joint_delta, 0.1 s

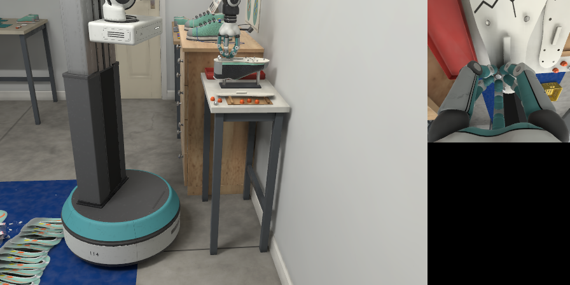R joints -32 31 112 1 37 161, 481 276 973, 0 0 -100, -63 -78 0, 20, tips 0 -18 146, 16 -5 147, 10 14 147, -11 14 147, -17 -6 146. Torso joints 772. Camera 830 -1531 1379, -20 88 -43, 97 23 3

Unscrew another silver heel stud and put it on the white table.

R499505499499496500484t500508496i488504493m492490493r508490493l511504494
